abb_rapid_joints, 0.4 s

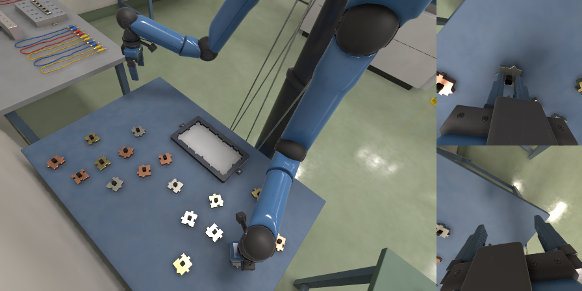R joints 20 19 95 0 -114 6, 512 -370 127, -1 0 -100, -44 -90 0, 94. L joints 40 10 90 0 -101 28, 401 486 34, -1 0 -100, 93 -38 -1, 23. Torso joints 762. Base. Camera 594 519 791, -32 -48 -81, -91 40 12
T_ROB_R: MoveAbsJ [19.7,19.3,94.6,0.1,-114.2,6.4], vmax, fine, tool0;
T_ROB_R: g_MoveTo 94.0;
T_ROB_L: MoveAbsJ [40.0,10.3,90.3,-0.3,-100.9,27.8], vmax, fine, tool0;
T_ROB_L: g_MoveTo 22.6;
Set_torso [761.7];
Set_base [0.0,0.0,0.0];

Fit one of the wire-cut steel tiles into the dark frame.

T_ROB_L: MoveAbsJ [40.0,10.1,89.4,-0.4,-99.6,27.8], vmax, fine, tool0;
Set_base [0.1,0.2,0.0];
